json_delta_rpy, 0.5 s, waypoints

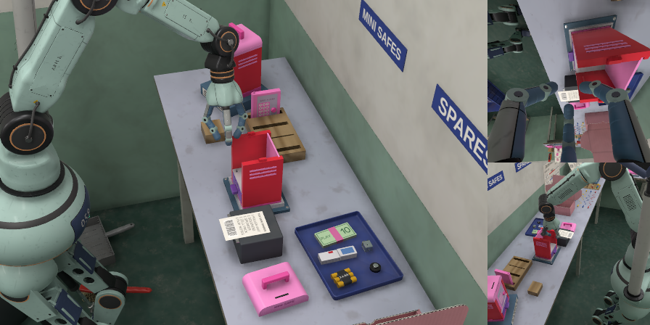R 445 127 1015, 9 -30 -95, 93 -30 18, 40, tips 0 -28 146, 24 14 147, -25 14 147. Base. Camera 561 -1177 2057, -4 75 -65, 100 6 0

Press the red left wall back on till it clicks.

{"arm": {"position": {"x": 32.5, "y": 36.2, "z": 2.1}, "rotation": {"roll": 27.3, "pitch": -4.8, "yaw": -37.7}, "thumb": {"thumb_x": 0.0, "thumb_y": 0.5, "thumb_z": 0.7}, "index": {"index_x": -0.2, "index_y": 0.0, "index_z": -0.1}, "middle": {"middle_x": 0.0, "middle_y": -0.4, "middle_z": -0.1}}}
